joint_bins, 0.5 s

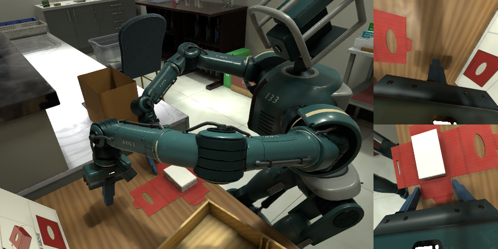R joints 104 14 -113 79 -41 64 -78, 445 39 16, -31 41 -86, 80 60 0, 79. L joints 114 30 -121 75 104 -75 -13, 587 223 56, 17 11 -98, 79 59 20, 0. Torso joints 250. Base. Camera 354 718 600, 1 -84 -54, -100 2 -6

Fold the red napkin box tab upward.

121 117 132 99 129 141 117 171 128 128 128 128 128 128 128 0 128 128 128 128
